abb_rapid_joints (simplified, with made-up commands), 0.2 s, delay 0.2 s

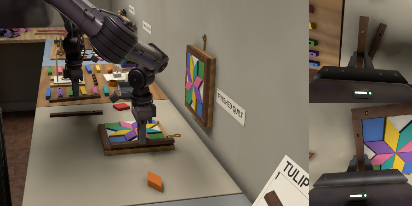R joints 49 31 -86 87 -68 -33 138, 391 -108 46, 0 0 -100, 0 100 0, 21. L joints 55 85 -117 121 -33 -30 -62, 201 337 69, 0 0 -100, 13 -99 0, 21. Torso joints 892. Base. Camera 151 -1359 600, 21 92 -32, 98 -22 1
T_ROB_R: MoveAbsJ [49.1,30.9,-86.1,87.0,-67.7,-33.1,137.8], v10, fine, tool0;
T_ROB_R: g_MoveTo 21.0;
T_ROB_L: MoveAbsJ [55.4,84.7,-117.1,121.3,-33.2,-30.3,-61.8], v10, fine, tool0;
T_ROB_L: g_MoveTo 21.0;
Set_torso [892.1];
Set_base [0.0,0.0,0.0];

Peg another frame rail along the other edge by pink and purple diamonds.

T_ROB_R: MoveAbsJ [49.2,30.9,-86.1,87.1,-67.8,-33.2,137.9], v10, fine, tool0;
T_ROB_R: g_MoveTo 36.0;
T_ROB_L: MoveAbsJ [57.9,68.4,-111.1,119.4,-46.9,-33.5,-44.7], v400, fine, tool0;
T_ROB_L: g_MoveTo 13.1;
Set_base [-0.2,0.0,0.0];
